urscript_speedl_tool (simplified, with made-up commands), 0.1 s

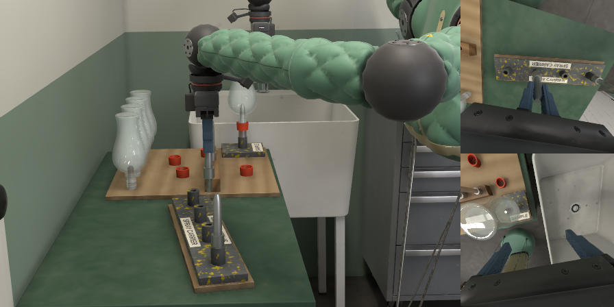R 89 272 2013, 0 100 0, -5 0 100, 110. L -51 355 1320, 0 100 0, 4 0 -100, 15. Base. Camera 553, 0 27 96, 100 1 0

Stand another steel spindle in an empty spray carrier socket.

right: speedl(in_tool([0.000, 0.000, 0.000, 0.00, 0.00, 0.00]), a=5)
right: rq_move(0)
left: speedl(in_tool([-0.004, 0.228, 0.023, 0.00, 0.00, 0.00]), a=5)
left: rq_move(254)
set_base([0.000, 0.000, 0.00])
